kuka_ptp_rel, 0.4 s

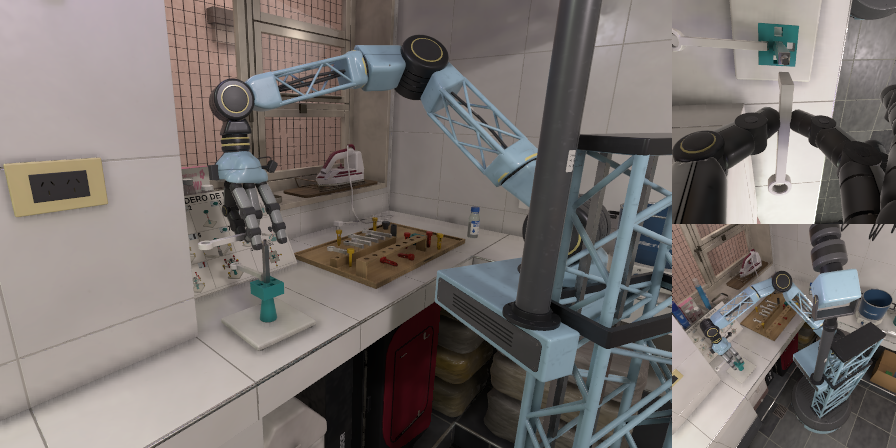R joints -23 46 68 89 -38 77 -109, 338 628 252, -9 -3 -100, -91 -40 9, 4, tips 0 -15 175, 30 95 176, 0 13 178, -30 95 176. Torso joints 501. Base. Camera -502 727 503, 90 -34 -27, -35 -94 1

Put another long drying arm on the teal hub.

PTP_REL {A1 -0.88, A2 2.75, A3 -2.71, A4 3.19, A5 -2.75, A6 -5.07, A7 1.56}
GRIP(0.0)
